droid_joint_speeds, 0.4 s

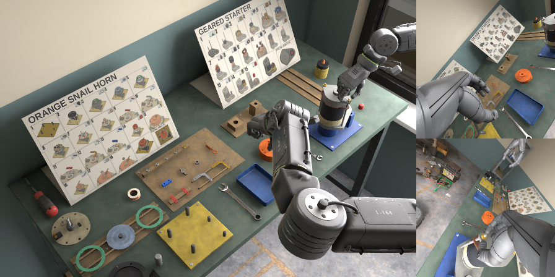R joints 96 47 -107 94 116 -49 -41, 531 -143 180, -1 -4 -100, 24 97 -4, 8, tips 14 25 91, 15 54 92, 6 37 62, -8 34 55, -18 33 50. L joints 124 61 -124 114 79 -51 42, 532 237 272, 0 0 -100, -97 26 0, 37, tips 13 -14 105, 20 -64 105, 6 -64 106, -8 -34 55, -18 -32 50. Torso joints 768. Base. Camera 23 863 1164, 51 -43 -74, -66 -75 -1

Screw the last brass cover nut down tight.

[-0.12, -0.15, 0.17, -0.28, 0.16, -0.46, -0.65, 1.00, 0.002, 0.000, 0.001, 0.001, 0.002, 0.001, 0.000, 0.000, 0.002, 0.000, 0.000, -0.001, -0.001, 0.000, -0.002, 0.01, 0.00, 0.00, 0.01, -0.01, -0.01, 0.01, 0.55, 0.000, 0.000, 0.000, 0.000, 0.000, 0.000, 0.000, 0.000, 0.000, 0.000, 0.000, 0.000, 0.000, 0.000, 0.000, 0.000, 0.000, 0.000, 0.000]
